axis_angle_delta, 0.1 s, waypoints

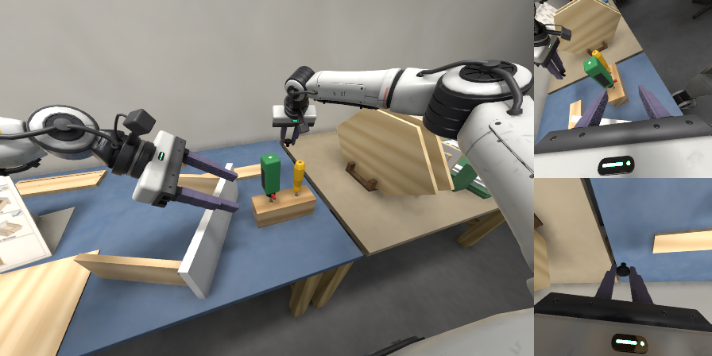R 712 -288 145, 48 -14 -86, 28 96 0, 30. L 448 -38 196, 1 -77 -64, -97 16 -21, 72. Base. Camera 151 -26 469, 73 -23 -64, -30 -95 0

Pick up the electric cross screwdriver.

right position: 0.0 -0.1 -0.1; rotation: 0.28 0.96 0.09 0.5; gripper: 0.0
left position: 4.5 -5.6 0.0; rotation: 0.27 0.63 0.73 14.0
base: 0.0 0.0 0.0
